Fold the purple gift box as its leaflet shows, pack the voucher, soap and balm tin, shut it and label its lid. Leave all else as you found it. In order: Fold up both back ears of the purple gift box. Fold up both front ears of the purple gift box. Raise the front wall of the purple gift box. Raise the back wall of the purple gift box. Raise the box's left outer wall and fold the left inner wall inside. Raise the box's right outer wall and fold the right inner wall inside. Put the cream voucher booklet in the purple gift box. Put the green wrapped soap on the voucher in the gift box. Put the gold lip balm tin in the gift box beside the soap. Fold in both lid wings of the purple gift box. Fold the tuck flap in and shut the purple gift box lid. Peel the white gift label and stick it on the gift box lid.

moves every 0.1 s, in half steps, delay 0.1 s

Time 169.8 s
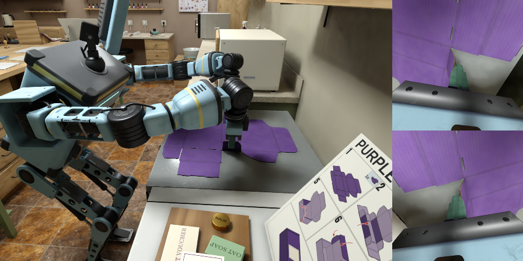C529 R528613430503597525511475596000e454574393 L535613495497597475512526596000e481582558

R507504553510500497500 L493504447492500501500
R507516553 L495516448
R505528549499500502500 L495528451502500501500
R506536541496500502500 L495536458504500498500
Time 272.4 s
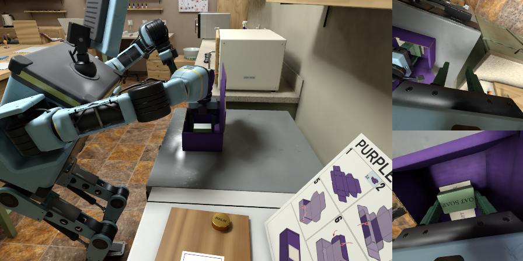C529 R504620471500600500600500494074e466561402 L477580518538593499501500600040e430556587

hold
R500500500500500500511
hold
hold
hold
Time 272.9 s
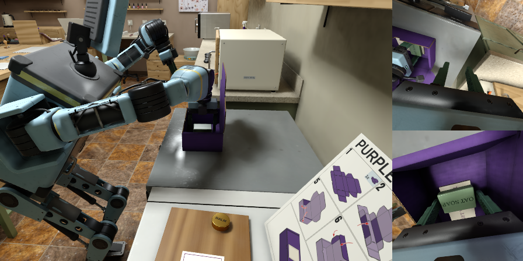C529 R504620471500600500600500494085e466561402 L477580518538593499501500600040e431556587

R500498500
R500486500
R500474500
R500468500
R498464499
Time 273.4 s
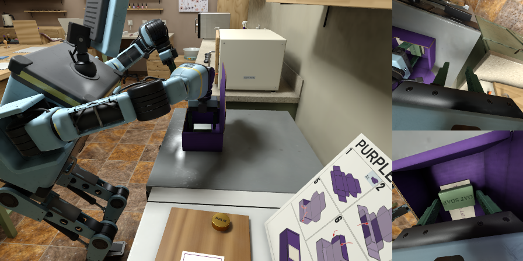C529 R504617470500600500600500494085e466559402 L477580518538593499501500600040e431556587

R498448493501502498500
R496436479500504497500
R489432453499506494500
R481440430501508496500
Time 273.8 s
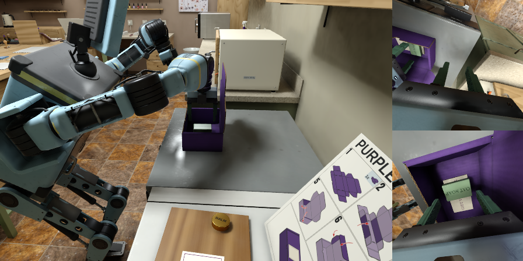C529 R503605467502600500600498492085e464553397 L477580518538593499501500600040e430556587

R479454413501510496500
R481470404501510496500e477474403
R482484400501508498500e474484401
R484492396500508500500e471494404
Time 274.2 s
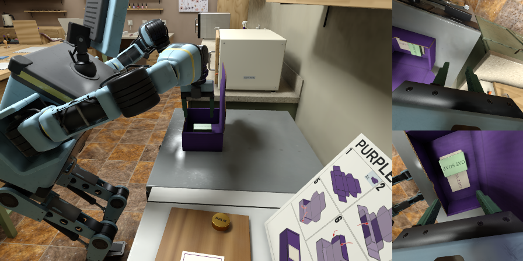C529 R500597451506600501599494486085e461548382 L477580518538593499501500600040e431556587

R490500396500510500500
R494504397500510500500
R499508398500510500500
R503510396500512500500
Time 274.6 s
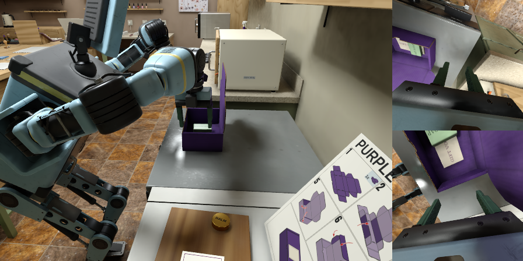C529 R497596426507600501597494479085e452549357 L477580518538593499501500600040e430556587

R510512396499512502500e463516433
R514514397500512503500e466516443
R520514399500512503500e468518450
R523514399500512503500
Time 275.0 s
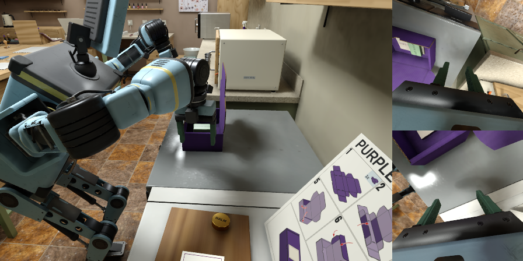C529 R500599403506600501595495470085e444553343 L477580518538593499501500600040e430556587

R526512401500514503500
R528512403499514504500
R529512401498512503500
R528510400498512503500
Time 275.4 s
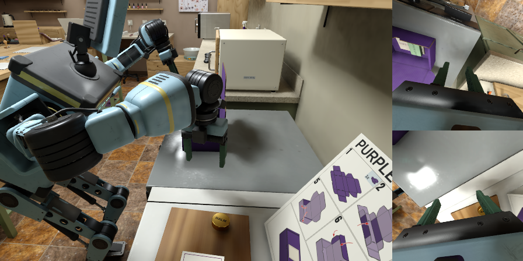C529 R506601382503600501592497461085e440558337 L477580518538593499501500600040e430556587

R525508400500512503500e487508485
R522508400500510503500e487504487
R517506410499510502500
R513506424498508503500
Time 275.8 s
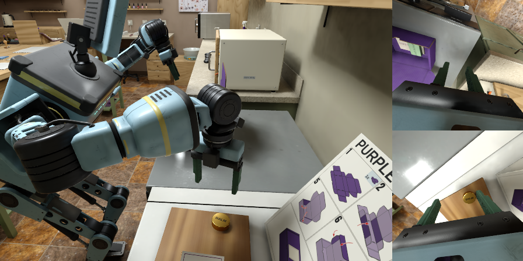C529 R511603360501600501588499453085e438560334 L477580518538593499501500600040e430556587

R509504456
hold
hold
hold
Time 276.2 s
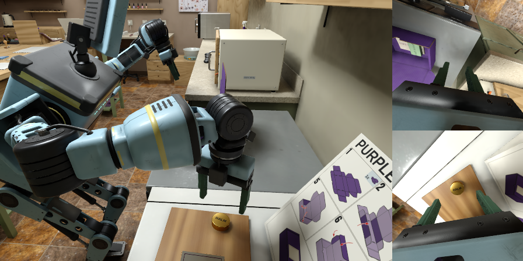C529 R512604352500600500587500451085e438561334 L477580518538593499501500600040e431556587

R500500500
hold
R500504500500500500477
R499530502
R499558502
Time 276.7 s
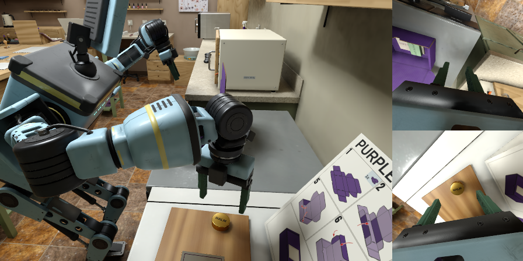C529 R512605352500600500587500451078e438562333 L477580518538593499501500600040e431556587

R500562500
R500552500
R500544500
R500538500
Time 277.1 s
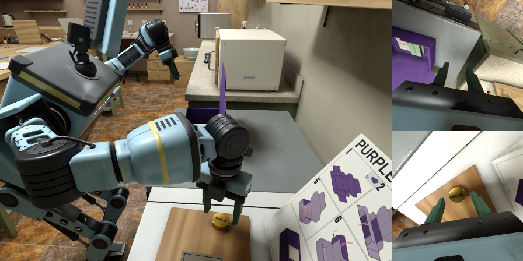C529 R512617352500600500587500451062e437567332 L477580518538593499501500600040e431556587

R500524500
hold
hold
hold
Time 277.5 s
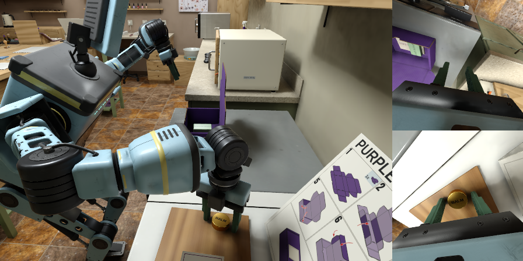C529 R512621353500600500587500451062e437568331 L477580518538593499501500600040e431556587

R500500500500502500460
R500500500500502500460
R500500500500500500460
R500500500500498500460
R500500500500500500490
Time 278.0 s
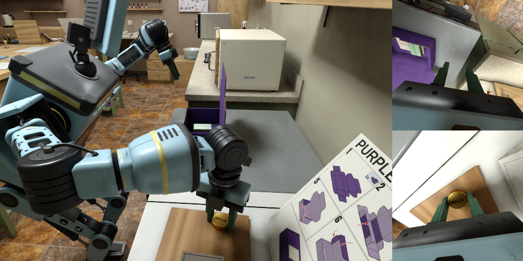C529 R512621352500600500587500451042e437568331 L477580518538593499501500600040e431556587

R500500500500500500490
R497488513502496497490
R493466535503490492500
R490454561503484492500e496478502
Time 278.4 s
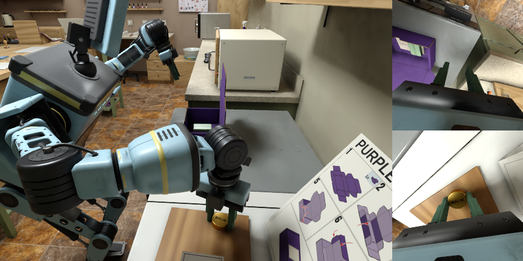C529 R512620353501600500588500452041e437568331 L477580518538593499501500600040e431556587

R485456585502484494500e501474508
R479464598502486494500e506474512
R477468601501488496500
R477470601502488497500
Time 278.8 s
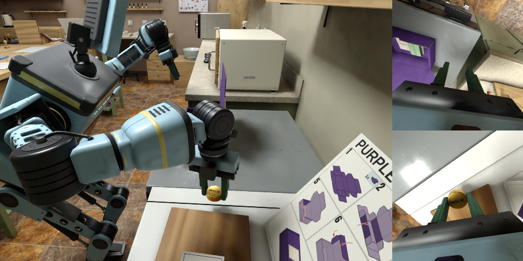C529 R508611373507600503593495463041e438561333 L477580518538593499501500600040e431556587

R477472601501488498500
R477472601501490498500
R474470602500490500500
R474470602500488500500e530470546
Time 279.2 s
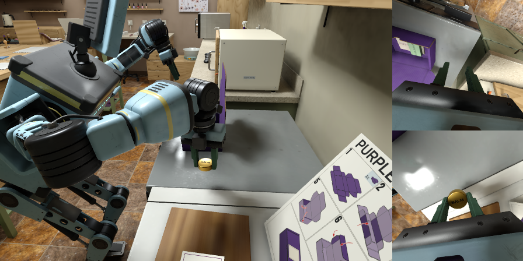C529 R503605395508600504595494470041e443557340 L477580518538593499501500600040e431556587

R477470601500488500500e529464553
R478470602500490500500
R480472601499490502500
R484474602498488503500
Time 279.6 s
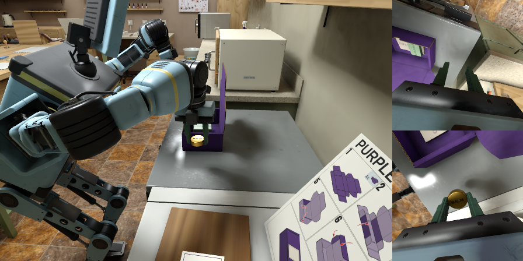C529 R497598417507600503597494478041e450550353 L477580518538593499501500600040e431556587

R490478604499486504500
R502486605499486504500e534482593
R510498604498488506500e534488603
R519508596496490505500
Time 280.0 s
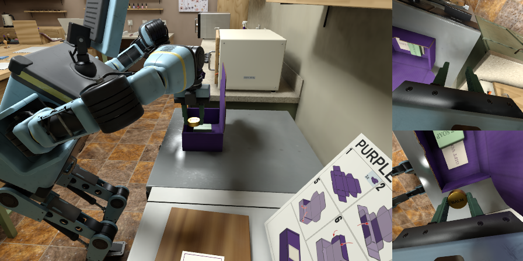C529 R496594439504600502599497488041e458547373 L477580518538593499501500600040e431556587

R524518582496490505500
R521518557499492504500
R510510526
hold
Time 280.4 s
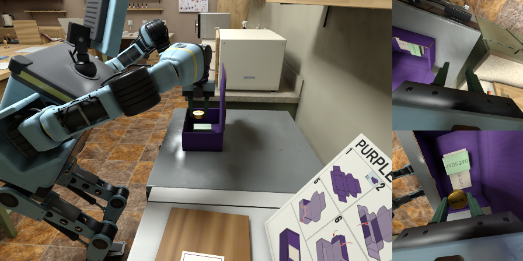C529 R500597455499600500600501495041e462549388 L477580519537593499501500600040e431556587

hold
hold
hold
R509524502
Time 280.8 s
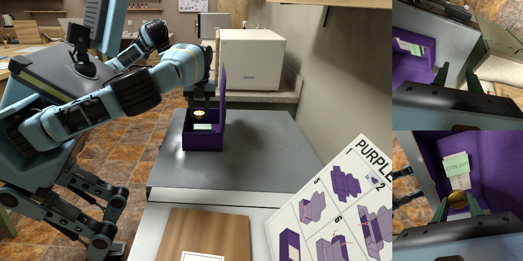C529 R500597455500600500600500495041e462549387 L477580518538593499501500600040e431556587

R516550505
R513566505
R509566502
R504562501
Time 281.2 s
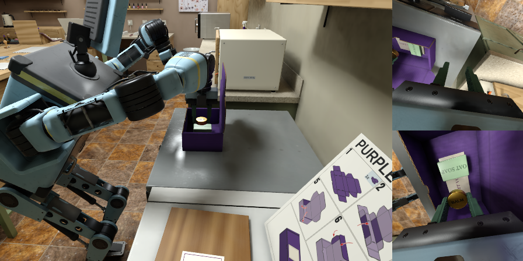C529 R503608456500600500600500495041e465556388 L477580518538593499501500600040e431556587

R503558500
R500548500
R500534500e501506498
R500514500e500498503
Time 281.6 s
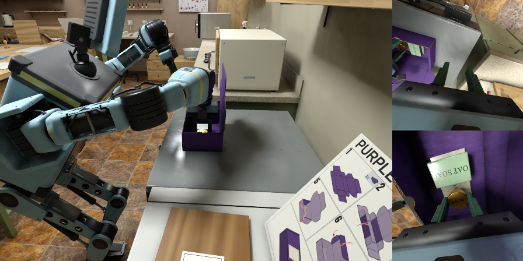C529 R503620456500600500600500495041e466560387 L477580518538593499501500600040e431556587

hold
hold
R500500500
R500500500500500500511 L503500500500502500505
R500502500 L510498497500514500500
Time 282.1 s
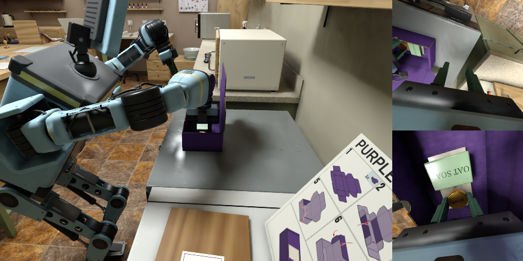C529 R503621456500600500600500495041e466560387 L477580518538593499501500600040e431556587

R500500500 L519496495502528501500
R500488500 L525496494502536501500
R500472500 L526496493500538500500
R500464500 L526494493500536500500
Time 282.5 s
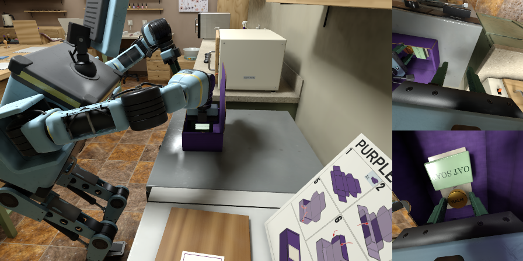C529 R503619456500600500600500495052e466559388 L482580517536593492522500597045e432558587

R500462500501500498500 L527494491502534501500
R498452496506500495500 L529496489502536501500
R496438489513500490500 L530494491500536500500
R491430473520500488500 L531492489501536498500e514498488
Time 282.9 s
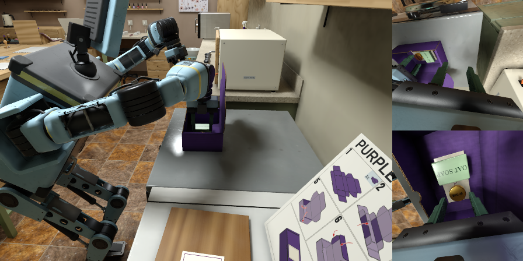C529 R503609455503600504600498494052e464554383 L488578515532593483548500588045e435560585

R487428455523500487500 L534492489503536500500
R487434439523500490500 L534492489502534501500
R490440431522498492500 L537490488502534501500
R495442428521498496500 L539490490500536500500
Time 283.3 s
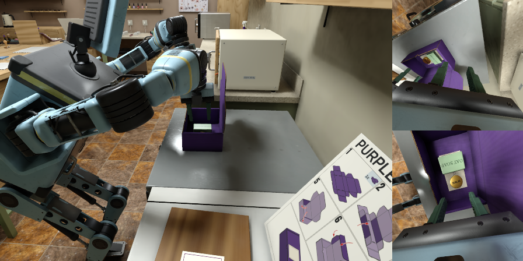C529 R500594445511597520599490494052e456551363 L495577513526594477569499572045e440559581

R501440427518498499500e461498429 L540488488500536500500
R508440428517498501500 L541488489502536501500
R514440430517498501500 L541488489502536501500
R526442431518498504500 L544488489500536500500
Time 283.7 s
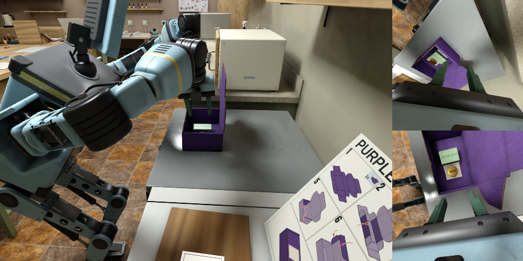C529 R501581429512593534599489494052e449552350 L504574510517594471586500551045e447559574

R536448437519498505500 L546486490501534498500
R553466448522498507500 L549486490503534500500e528484451
R567488463523498510500 L549488490503536500500
R564516486520498510500 L547492489500536500500
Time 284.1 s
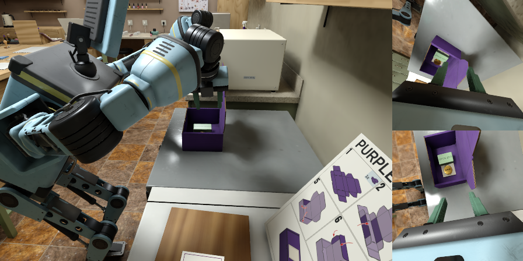C529 R511572417508587548600495494052e450555349 L514571508509594468597500526045e454556563

R549536505514498508500 L545500487500536500500
R527528508 L539510482500534500500
R510510503503500500500 L533518477501532498500
L518514484501520498500
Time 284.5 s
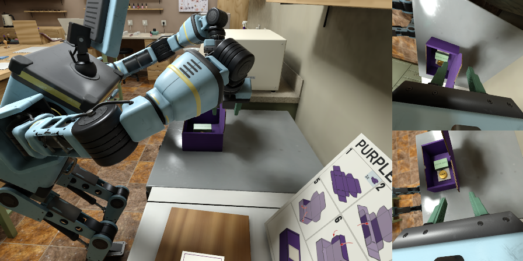C529 R520577417503583556600500495052e454559353 L522571505500594467600500503045e459555552

hold
R499498502
hold
L500500500
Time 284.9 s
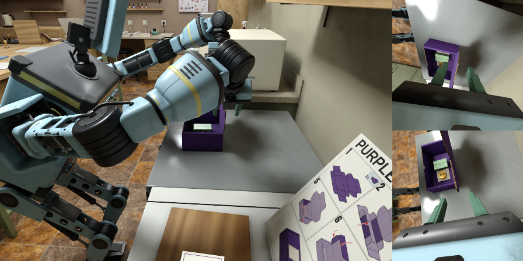C529 R520576417503583556600500495052e454559352 L524573503498594467600500494045e461555548

hold
R500504503 L501506498
R501526518 L502530491
R503550535 L504558482
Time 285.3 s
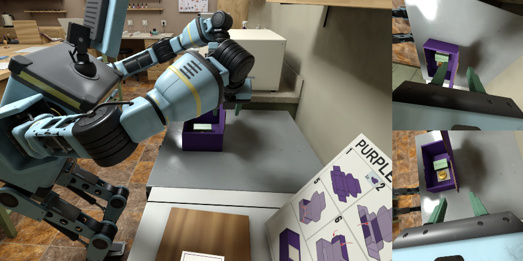C529 R520579418503583556600500495052e454560352 L524576502498595467600500494045e461557549

R507562543499500502500 L504572478e505532516
R505558542e510516510 L503568480502502501500e504530511
R503536525 L501540488
hold
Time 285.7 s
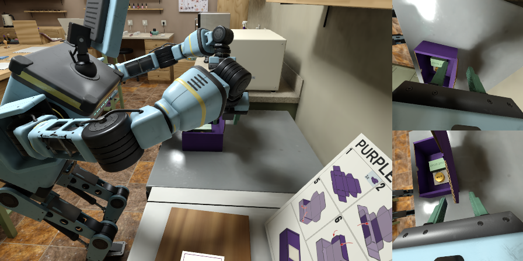C529 R521590426503583556600500495052e456564354 L525589498497595468600500493045e462563551

L498500499
hold
R500500500
hold
hold
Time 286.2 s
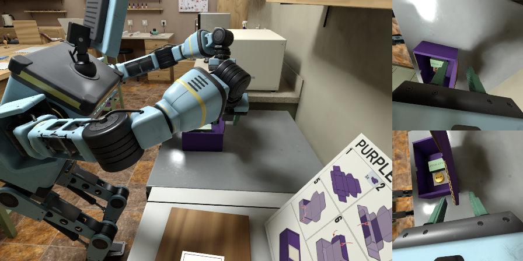C529 R521590426503583556600500495052e456564354 L525589498497595468600500493045e462564551

R500500500500500500460 L500500500500500500460
R500500500500500500460 L500500500500500500460
R500500500500500500460 L500500500500500500460
R500500500500500500470 L500500500500500500471
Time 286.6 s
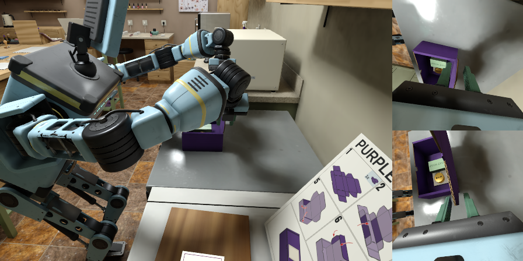C529 R521590426503583556600500495015e456564354 L525589498497595468600500493015e462564551

hold
hold
R497500500500508500500 L497500500500492500500
R490500503500524500500 L493500499500476500500
